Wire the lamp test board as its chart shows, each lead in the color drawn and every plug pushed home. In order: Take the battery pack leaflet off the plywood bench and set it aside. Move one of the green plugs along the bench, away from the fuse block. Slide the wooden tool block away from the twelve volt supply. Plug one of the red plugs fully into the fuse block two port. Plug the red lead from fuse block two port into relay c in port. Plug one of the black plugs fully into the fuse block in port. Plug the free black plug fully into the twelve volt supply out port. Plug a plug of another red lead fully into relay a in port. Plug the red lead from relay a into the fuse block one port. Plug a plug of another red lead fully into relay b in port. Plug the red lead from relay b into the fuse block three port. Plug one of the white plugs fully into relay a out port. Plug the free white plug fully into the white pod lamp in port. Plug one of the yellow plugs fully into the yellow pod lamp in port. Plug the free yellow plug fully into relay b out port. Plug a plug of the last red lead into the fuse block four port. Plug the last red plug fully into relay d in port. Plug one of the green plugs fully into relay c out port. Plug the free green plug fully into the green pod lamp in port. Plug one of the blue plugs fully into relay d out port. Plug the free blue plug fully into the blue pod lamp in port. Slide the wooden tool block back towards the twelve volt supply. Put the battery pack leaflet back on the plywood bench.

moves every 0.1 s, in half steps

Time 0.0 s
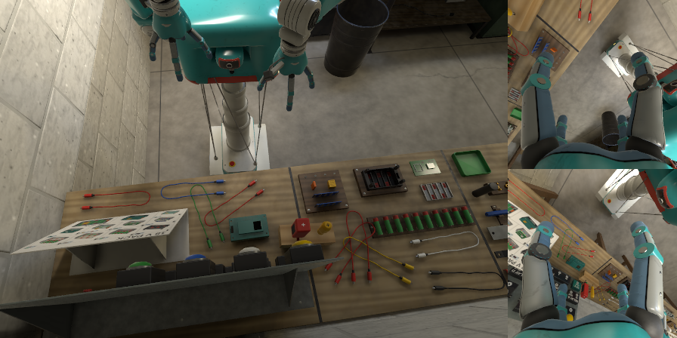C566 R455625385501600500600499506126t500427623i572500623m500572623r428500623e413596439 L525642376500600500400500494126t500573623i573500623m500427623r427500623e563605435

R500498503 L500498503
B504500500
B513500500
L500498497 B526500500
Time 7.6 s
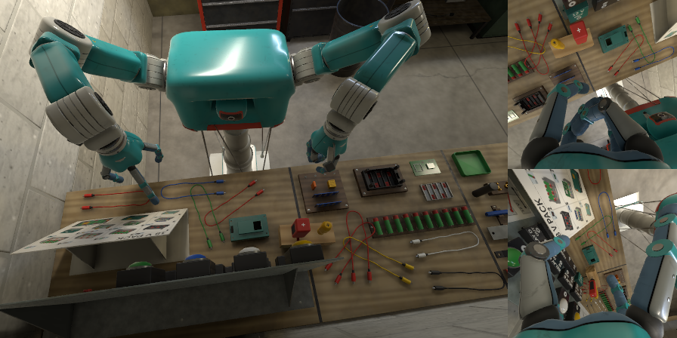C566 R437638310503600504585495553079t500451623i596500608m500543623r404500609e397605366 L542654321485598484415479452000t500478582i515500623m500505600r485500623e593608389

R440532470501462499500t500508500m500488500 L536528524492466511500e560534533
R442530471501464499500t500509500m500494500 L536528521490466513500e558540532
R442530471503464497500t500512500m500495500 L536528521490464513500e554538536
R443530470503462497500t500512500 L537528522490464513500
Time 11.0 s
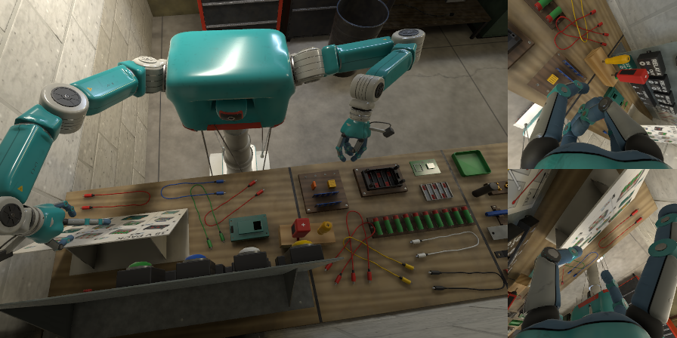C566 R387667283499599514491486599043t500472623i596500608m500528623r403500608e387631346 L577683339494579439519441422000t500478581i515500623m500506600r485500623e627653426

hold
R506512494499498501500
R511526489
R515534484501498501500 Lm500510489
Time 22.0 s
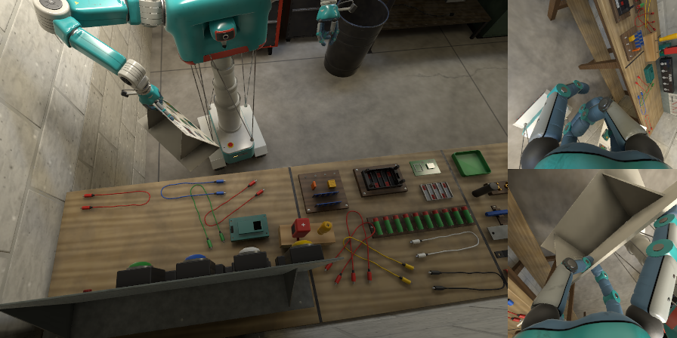C566 R403726421510599510571486569000t500494624i596500609m500504622r405500609e341643450 L576683468510579439540441430000t500478581i515500623m500507599r485500623e602653564

R475562514500536500500
R470576513500536500500e486532500
R468588510500534500500e487540496
R465596507500530500500
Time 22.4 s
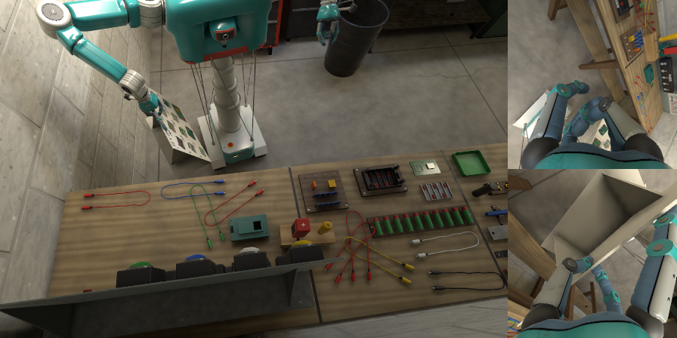C566 R397743424512599507587486548000t500494624i596500609m500504622r405500609e338649450 L576683468510579439540441430000t500478580i515500623m500507598r485500623e602652564

R466598503500524500500
R467598499500518500500
R469600498500516500500e510550470
R467600499500514500500e512558470
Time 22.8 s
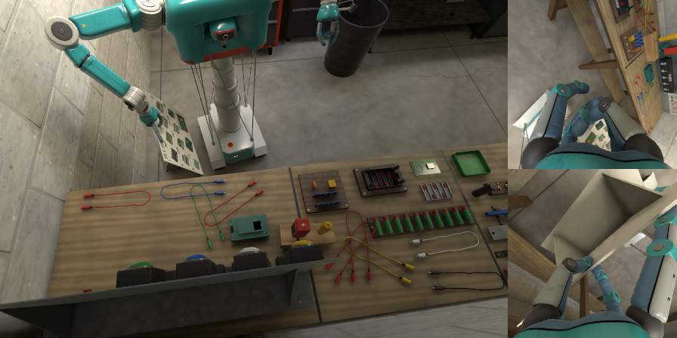C566 R390763424512599505593487535000t500494624i596500609m500504622r405500609e341658443 L576683468510579439540441430000t500478581i515500623m500507599r485500623e602653564

R466600498499514499500t500533469m500478483e519558469
R467598496499512499500
R467600496500512500500
R467598496500514500500
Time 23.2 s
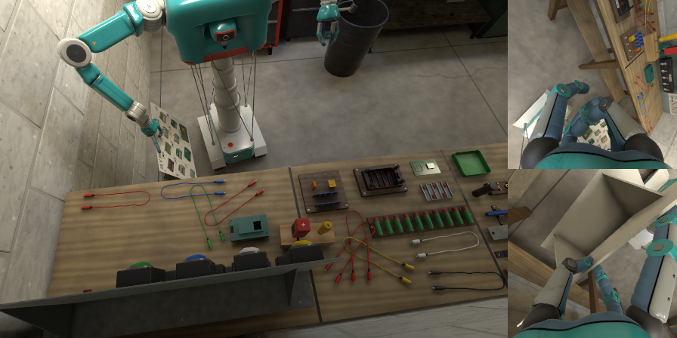C566 R383789422513599504596487525000t500494624i596500609m500504622r405500609e345672437 L576683468510579439540441430000t500478580i515500623m500507598r485500623e602653564

R469598498500514500500
R472590498499512499500e511576500
R475578497499510499500e513572504
R480556500500508500500e513550501 Lt500499504
